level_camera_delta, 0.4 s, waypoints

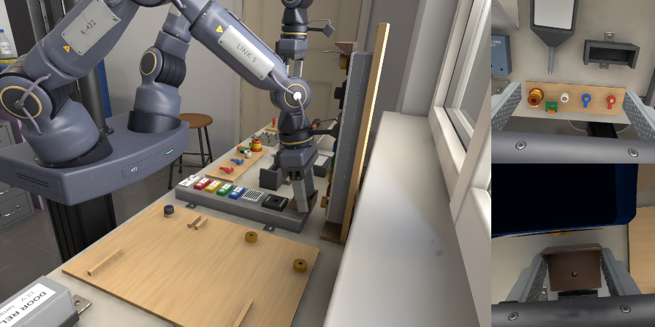R 139 333 582, 23 97 -10, -42 0 -91, 57. L 126 146 876, 0 100 0, -43 0 -90, 110. Base. Camera 1149, 1 40 92, 100 -3 0

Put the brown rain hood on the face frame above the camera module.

R500510499500500500490 L500500500500500500500
